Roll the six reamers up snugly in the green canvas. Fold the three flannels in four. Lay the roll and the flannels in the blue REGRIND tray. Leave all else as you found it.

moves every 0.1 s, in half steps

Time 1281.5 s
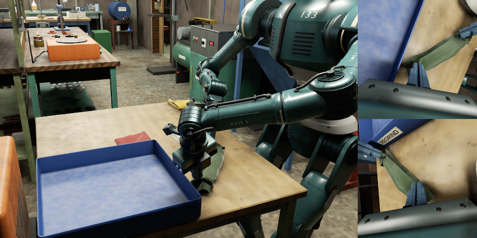C522 R525627489485579440453548574002e533587597 L515625443511591541579467552003e578552406

hold
hold
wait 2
R500502500500500500512 L499502498500500500511
hold
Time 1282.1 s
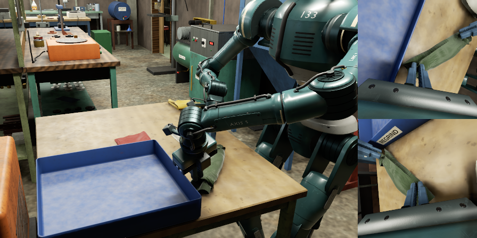C522 R525627489485579440453548574006e533587597 L515625443511591541579467552008e578552406

L498500501
hold
hold
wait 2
R500498500
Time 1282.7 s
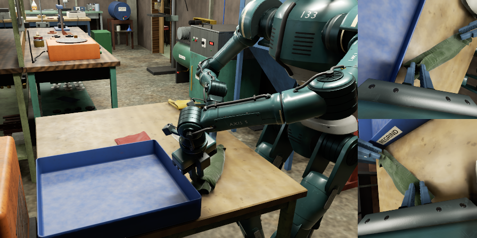C522 R525627489485579440453548574014e533587597 L515625443511591541579467552014e578552406

L500498500
R500496504 L500496496
R503492510 L497492490
R503488514 L497488486
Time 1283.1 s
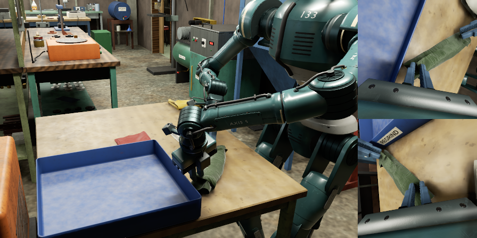C522 R525626490485578440452548574014e533586598 L515624442511591541579467552014e578552406

R503486514 L497486486
R504484513 L497484486
R504484513 L496482487
R504482512 L496482488
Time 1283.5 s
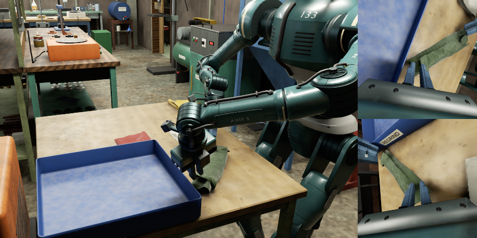C522 R526623493485578440452548574014e532584601 L514621439510591541579467552014e579550405

R503482510 L497482490
R502486508 L498486492
R500492504 L497492495
R499496503 L498496496
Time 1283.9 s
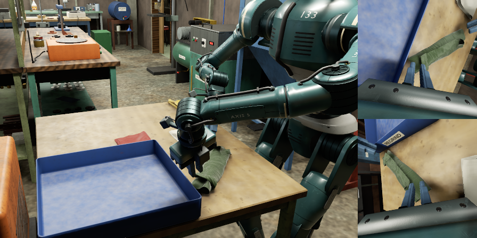C522 R526620495485579440452548574014e532582602 L514618437511591541579467552014e579549404

hold
hold
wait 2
R501500497503498501540 L503500501500502500540
R501498497505494502540e487494491 L504500503498506501540
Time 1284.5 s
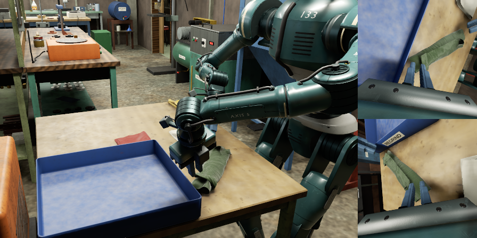C522 R526620495485579440452547574014e532582602 L513617437511591541579467551014e579549404

R501496493509488504540 L505500506496512506540
R501496488514482506540 L505498511496520509540
R503494483519476506540 L508496512494524510540
R502494481522474509539 L508496512493526513540
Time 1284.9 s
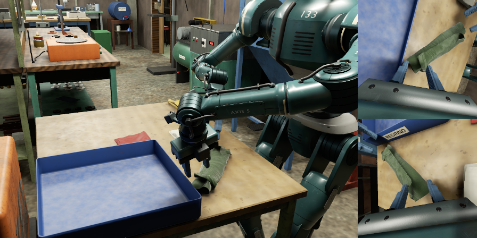C522 R527619493489584447441538572054e526582596 L515617439511593536587474541051e579548404

R503494483522474509500 L508496512493528513533
R504494482522474509500 L509496513493528513500
R502492481521474510500 L508494516494528514500e504488494
R502494481521474510500 L505496515494528514500e502484495
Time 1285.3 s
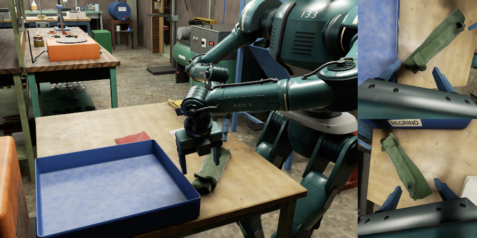C522 R527618489491590458428524565084e520581584 L517617442509595530595483526082e581546402

R501496479521474507500 L508498516492528511500
R500498478522472504500 L512502519491528509500
R499500476521472503500 L513504521489528510500
R500502473520472504500 L513506522489528510500
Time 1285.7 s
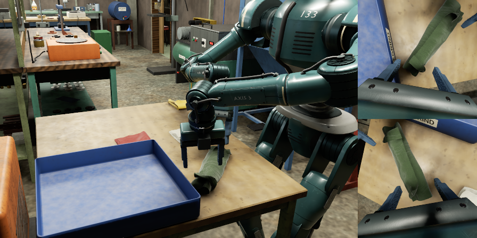C522 R527617484495596473414509550084e515579571 L519617446506598521600493504084e580544402

R502502472519472502500 L514506524489528510500
R500502473521472501500 L514506524488528508500
R498502474521474501500 L513508522490528507500
R499502476516476501500 L512506519490524507500
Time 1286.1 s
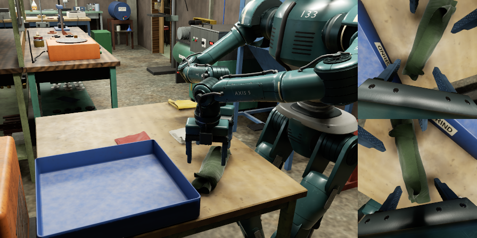C522 R528618478498599486405502532084e513576557 L522618451504599512599498483084e579544403

R499500485510484502500 L509504513493516504500
R501500493505492502500 L504502507496508502500
hold
R499500498 L500500500
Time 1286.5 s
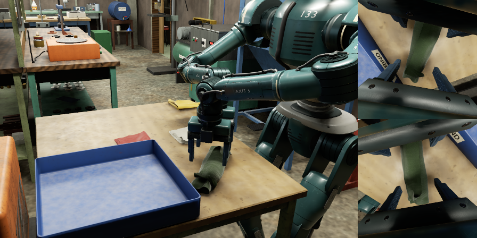C522 R528618476498600491403500524084e513574552 L523619453502600509597500476084e578544404

hold
hold
R501504502502500499510 L503502501500500500503
R504508503 L503506501
R508516503 L505514502
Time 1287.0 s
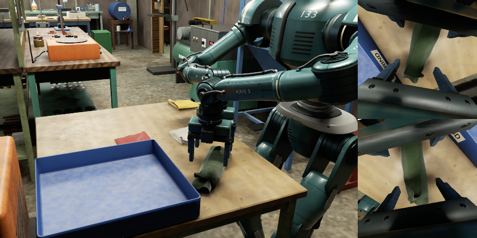C522 R528619476498600492403500524094e513574552 L524619453502600509597500476087e578544404

R511522504 L505520502
R511528504 L505526502
R508530503 L504528503
R503530501 L503530501
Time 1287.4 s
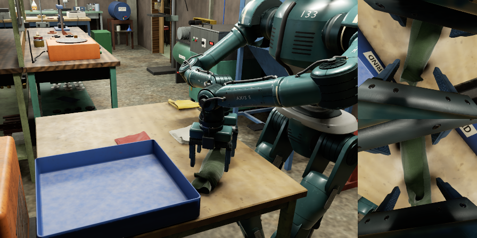C522 R530624477498600492403500524094e514577553 L525624453502600509597500476087e578547404

R500530500 L500532500
R500530500 L500532500e496510506
R501528502 L500528500
R503520501 L500520500
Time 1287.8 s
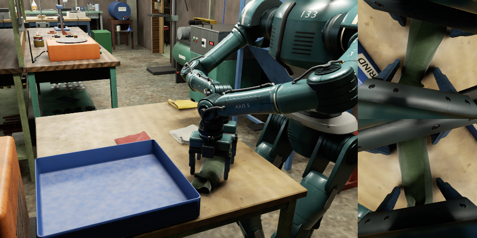C522 R530630477498600492403500524094e516579554 L525631453502600509597500476087e578549406

R500512500 L500512500
R499506498 L500506500
hold
hold
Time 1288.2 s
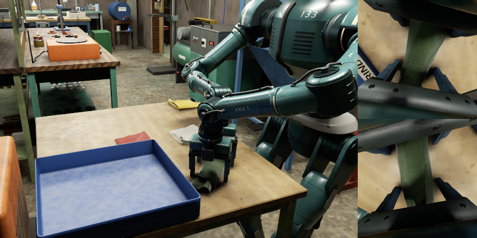C522 R530632477498600492403500524094e516580554 L525633453502600509597500476087e578550406

hold
R500500500500500500495 L500498500500500500495
hold
R498500501500500500495
L500500500500500500495
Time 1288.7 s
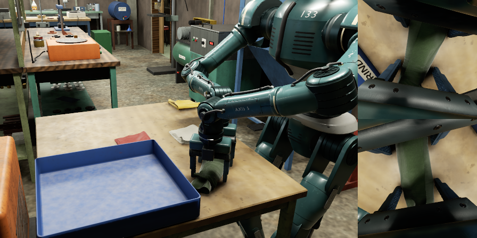C522 R530632477498600492403500524086e516580554 L525632453502600509597500476082e578550406

R500500500500500500495
L500500500500500500495
R500500500500500500495
L500500500500500500495
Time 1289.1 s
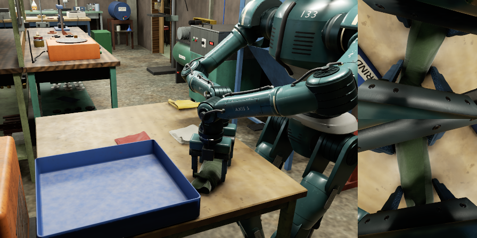C522 R530632477498600492403500524077e516579554 L525632453502600509597500476072e578550406

R500500500500500500495
L500500500500500500495
R502500499500500500495
L500500500500500500495
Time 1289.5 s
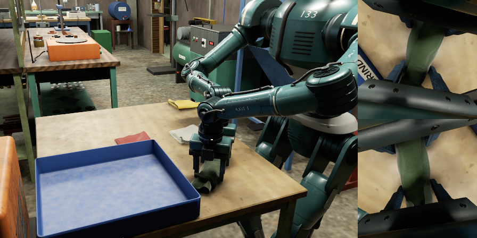C522 R530632477498600492403500524067e516579554 L525632453502600509597500476062e578550406

R502500499499500498495
L500500500500500500495
R501502502500500500495
L500502500500500500495
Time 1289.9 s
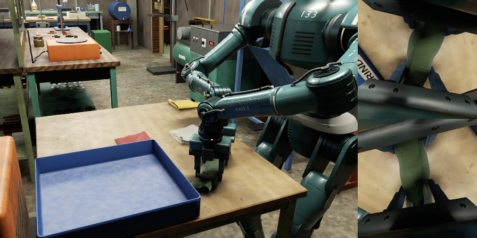C522 R530632477498600492403500524058e516579554 L525632453502600508597500476054e578550406

R501502502500500500495
hold
R502502499499500498495 L500500500500500500495
hold
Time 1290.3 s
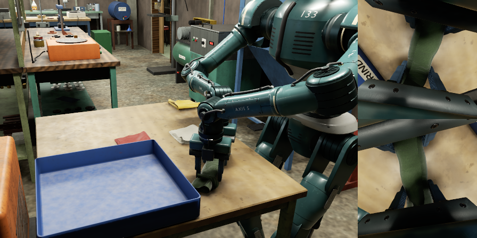C522 R530632477498600492403500525051e516580554 L525632453503600508597500475051e578550406

R499500498500500500495
L498500501500498500495
R500500500500498500495
hold
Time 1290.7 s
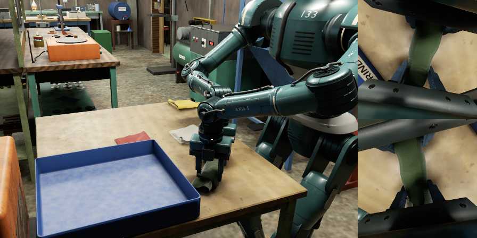C522 R530632477498600492403500525050e516580554 L525632453503600508597499475050e578550406

hold
R499500498 L496500500
hold
R497500499
L495500503
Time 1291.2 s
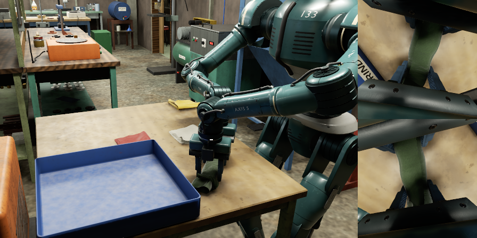C522 R529632477498600492403500525050e516579554 L525632453503600508597499475050e577550406

R496500502
L495500503
R497500499
R497500499 L495500503499500503500
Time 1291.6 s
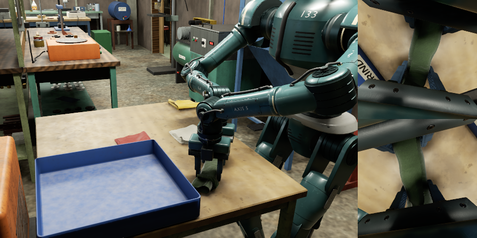C522 R529632477498600492403500525050e516579555 L524632453503600508597499476050e577550407

hold
R498500501 L495500503501500502505
R496500502
hold
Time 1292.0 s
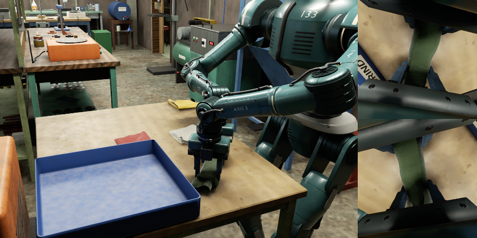C522 R528632477498600492403500525050e516579555 L524632454502600508597500475050e577550407

R498500501500500500505
hold
hold
hold
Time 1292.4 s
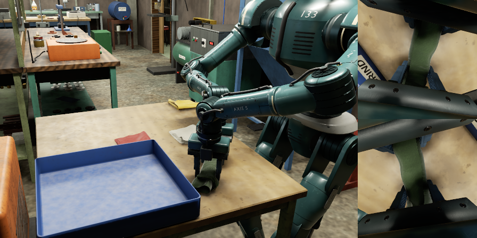C522 R528632477498600492403500525050e516579555 L524632454502600508597500475050e577550407

hold
L498500501
hold
hold
